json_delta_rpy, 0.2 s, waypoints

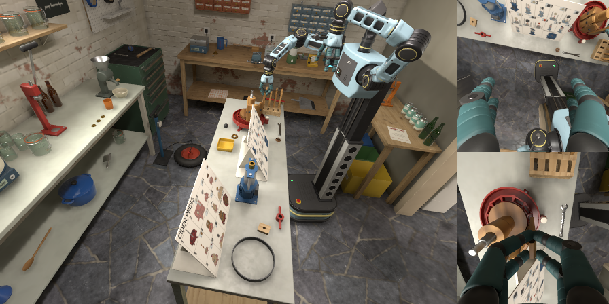R 536 -161 278, -2 -2 -100, -98 18 2, 0, tips 19 -5 129, 19 7 129, -19 11 131, -19 -12 131. L 369 258 645, 0 0 -100, 0 -100 0, 112, tips 19 66 131, 19 -66 131, -19 -66 131, -19 66 131. Base. Camera 874 1337 1022, -5 -75 -66, -100 2 6

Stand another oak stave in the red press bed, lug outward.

{"right": {"position": {"x": 2.5, "y": 1.3, "z": -19.2}, "rotation": {"roll": 0.1, "pitch": -0.5, "yaw": 0.0}, "thumb": {"thumb_x": -0.1, "thumb_y": 4.4, "thumb_z": -1.9}, "index": {"index_x": 0.0, "index_y": -6.9, "index_z": -2.9}, "middle": {"middle_x": 0.0, "middle_y": -13.7, "middle_z": -5.8}, "ring": {"ring_x": 0.0, "ring_y": 12.9, "ring_z": -4.9}}, "left": {"position": {"x": -0.1, "y": 0.4, "z": 0.0}, "rotation": {"roll": -0.1, "pitch": 0.1, "yaw": 0.0}, "ring": {"ring_x": 0.0, "ring_y": 0.1, "ring_z": 0.0}}, "base": {"forward": -0.2, "left": -0.1, "turn_left": 0.0}}
